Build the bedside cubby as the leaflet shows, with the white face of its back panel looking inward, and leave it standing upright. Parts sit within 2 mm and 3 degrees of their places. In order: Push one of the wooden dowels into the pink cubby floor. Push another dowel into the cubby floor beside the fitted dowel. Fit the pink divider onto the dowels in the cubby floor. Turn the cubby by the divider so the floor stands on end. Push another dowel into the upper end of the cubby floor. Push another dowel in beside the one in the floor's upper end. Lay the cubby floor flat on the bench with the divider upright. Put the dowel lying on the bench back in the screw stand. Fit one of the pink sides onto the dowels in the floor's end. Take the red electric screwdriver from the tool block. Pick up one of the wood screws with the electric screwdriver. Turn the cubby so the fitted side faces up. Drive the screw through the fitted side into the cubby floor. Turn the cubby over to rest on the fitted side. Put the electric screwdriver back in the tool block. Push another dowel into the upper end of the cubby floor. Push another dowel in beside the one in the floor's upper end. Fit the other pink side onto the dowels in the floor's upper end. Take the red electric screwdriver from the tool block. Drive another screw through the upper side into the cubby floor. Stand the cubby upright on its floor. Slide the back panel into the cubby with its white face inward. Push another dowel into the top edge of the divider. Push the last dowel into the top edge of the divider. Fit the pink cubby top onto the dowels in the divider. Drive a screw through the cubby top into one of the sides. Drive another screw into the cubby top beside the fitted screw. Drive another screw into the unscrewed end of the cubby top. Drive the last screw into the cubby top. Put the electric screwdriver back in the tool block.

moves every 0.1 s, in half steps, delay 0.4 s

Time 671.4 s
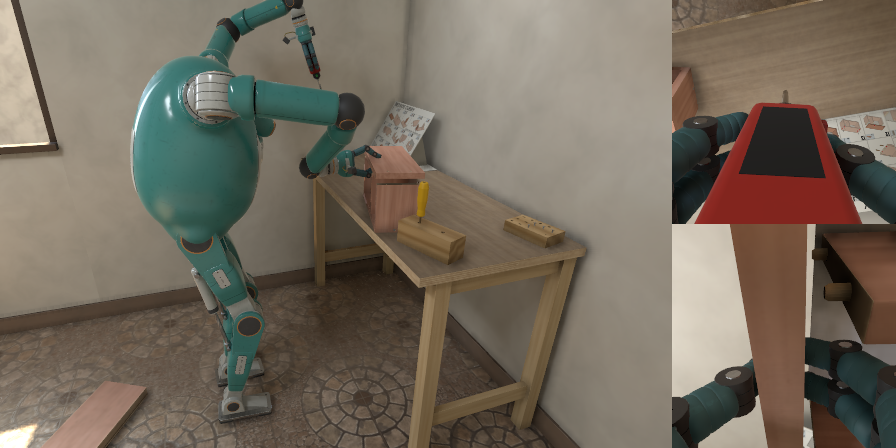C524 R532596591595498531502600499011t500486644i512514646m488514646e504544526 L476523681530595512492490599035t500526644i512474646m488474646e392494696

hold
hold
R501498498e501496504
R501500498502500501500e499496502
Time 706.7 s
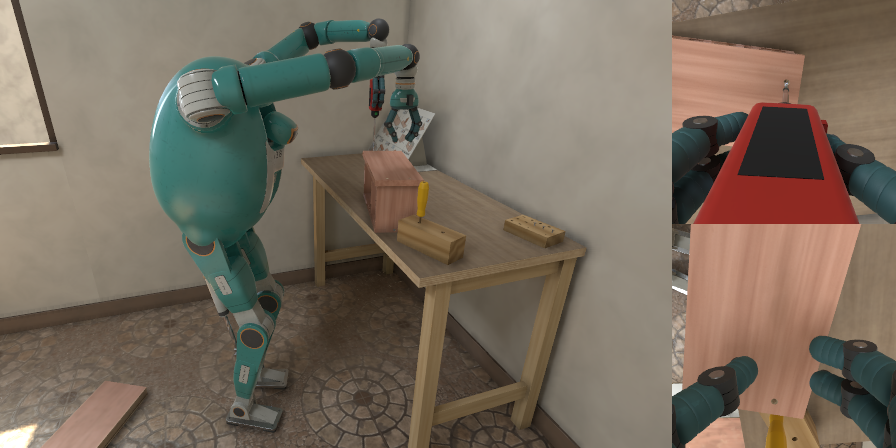C524 R550572576502600501596498529030t500476646i512523647m488523647e498517521 L534551631501600497489503599035t500526644i512474646m488474646e473498676

hold
L500500500
L500504500
L500508500
L500510500
L500510500
L500508500
L498508500m500539482
L498508500
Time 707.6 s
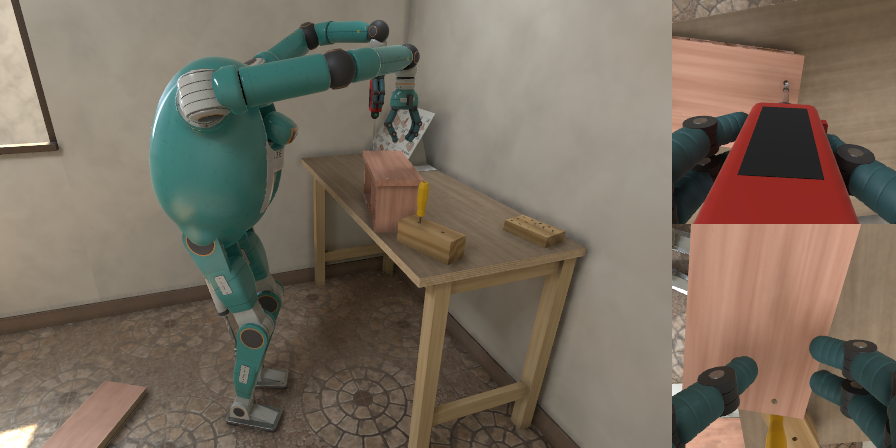C524 R550572576502600501596498529030t500476646i512523647m488523647e498517521 L534553631501600497489503599035t500526644i512474646m488474646e473498676

L500510500
L500510500
L500510500
L500508500
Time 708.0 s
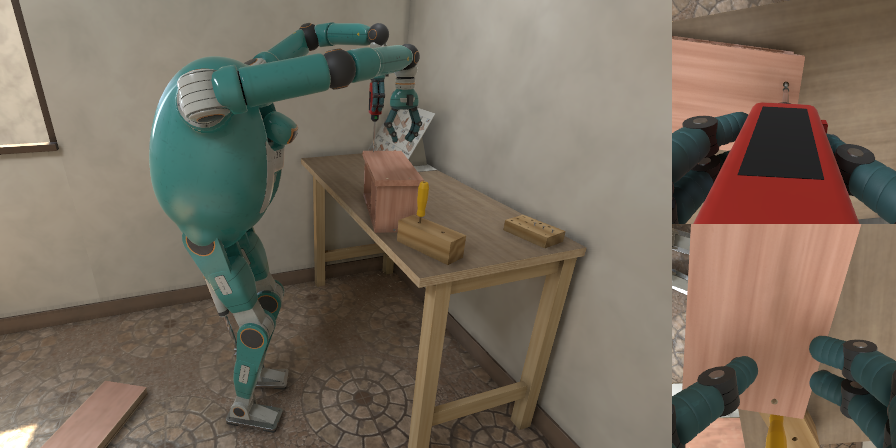C524 R550572576502600501596498529030t500476646i512523647m488523647e498517521 L534555631501600497489503599035t500526644i512474646m488474646e473499677

L500508500
R500500500 L500498500
hold
hold
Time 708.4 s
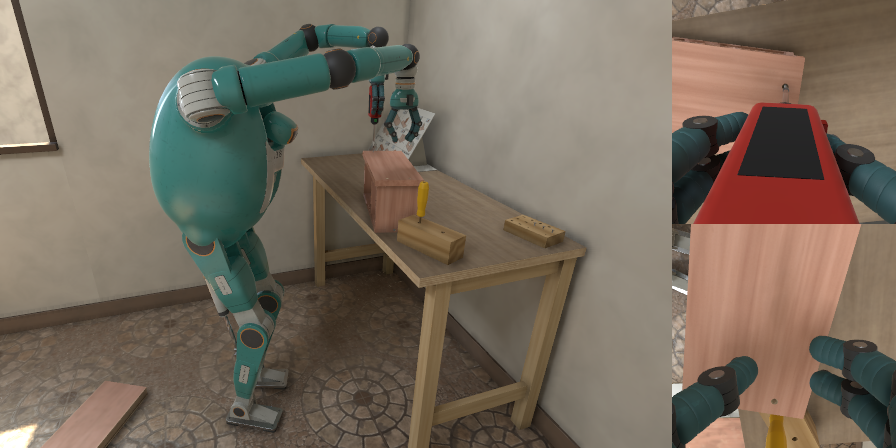C524 R550572576502600501596498529030t500476646i512523647m488523647e498517521 L534557631501600497489503599035t500526644i512474646m488474646e473500677

hold
hold
hold
hold
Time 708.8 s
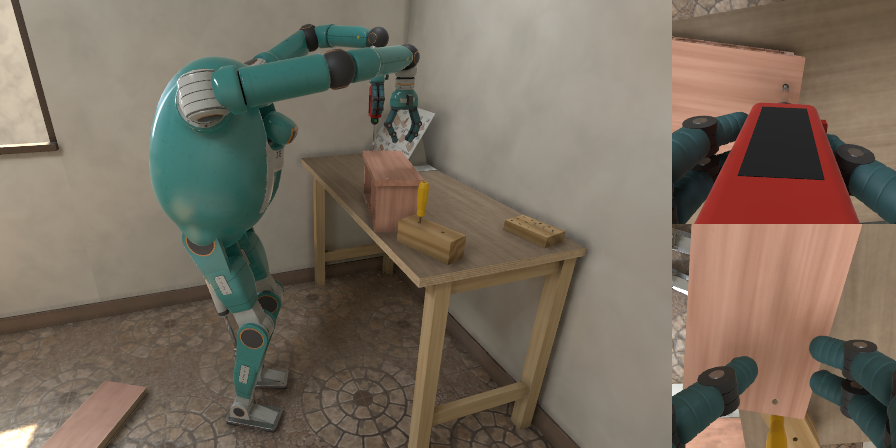C524 R550572576502600501596498529030t500476646i512523647m488523647e498517520 L534557631501600497489503599035t500525644i512474646m488474646e473500677

L500504500
L500510500
L498514500
L498520500
L500526502
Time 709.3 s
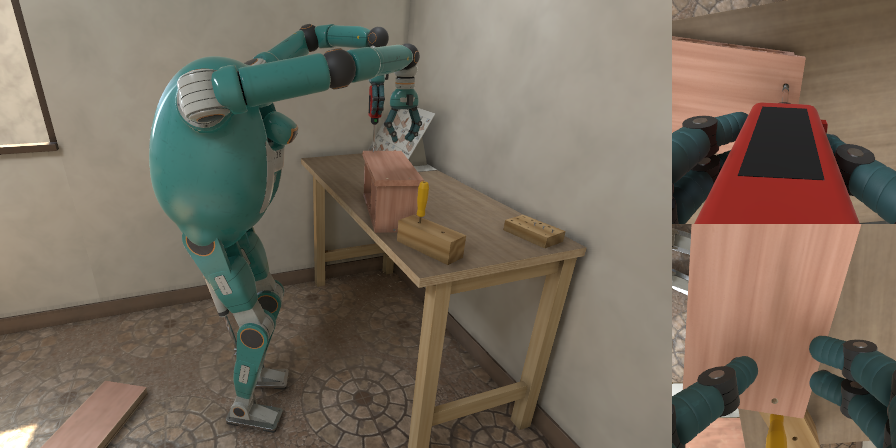C524 R550572576502600501596498529030t500476646i512523647m488523647e498517520 L534557631501600497489503599035t500525644i512474646m488474646e473500677

L500528502
L498530504
hold
L498530504
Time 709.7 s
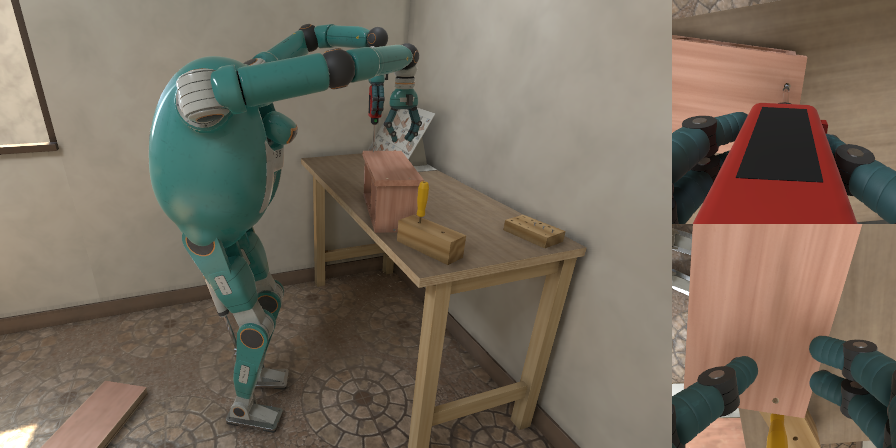C524 R550572575502600501596498529030t500476646i512523647m488523647e497517521 L534558630502600497489503599034t500525644i512473646m488474646e473500677

hold
hold
hold
hold
